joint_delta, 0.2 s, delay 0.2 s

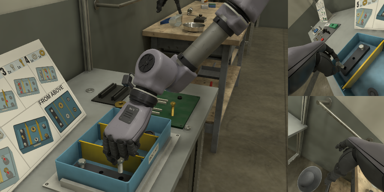R joints -13 0 127 0 -77 0, 390 -270 242, 0 0 -100, 100 0 0, 96, tips 15 -12 123, 26 105 124, 5 106 125, -16 106 122, -40 102 103. L joints -36 49 67 4 -29 99, 171 734 84, 0 0 -100, -30 -95 0, 3, tips 14 -34 124, 22 -60 125, 5 -45 63, -12 -42 56, -28 -39 51. Torso joints 726. Base. Camera -91 1225 513, 35 -83 -44, -92 -38 0

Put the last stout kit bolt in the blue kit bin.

L522485480495504484497t504481493i498519492m500500500r500500500l500500500 B500500500
